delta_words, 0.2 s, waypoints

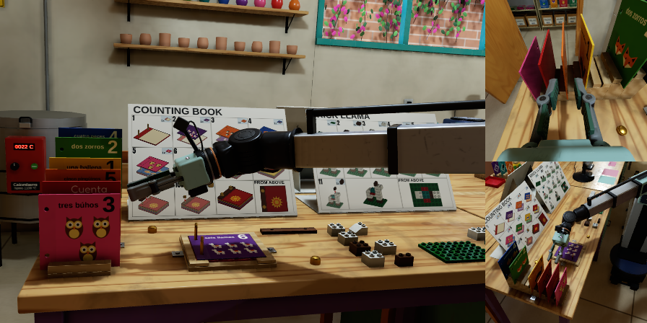R -189 216 858, -91 34 -22, -23 0 97, 26. Camera 1202, 1 17 98, 100 -5 0

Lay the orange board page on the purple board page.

R left 13 down 5 near 3 tipaway 0
